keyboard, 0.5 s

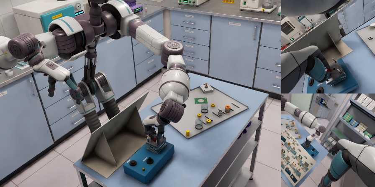R -363 611 1003, 0 100 1, 93 0 -37, 119, tips 21 -14 152, 30 130 154, 6 130 155. L -11 941 1088, -1 100 1, 79 2 -61, 1, tips 21 -43 153, 24 -74 155, 9 -55 81. Base. Camera 1075, -5 53 85, 100 8 0

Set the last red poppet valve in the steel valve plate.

L> d1 r23 w1 z8 thumb 0 6 0 index -1 -5 0 middle 0 1 9
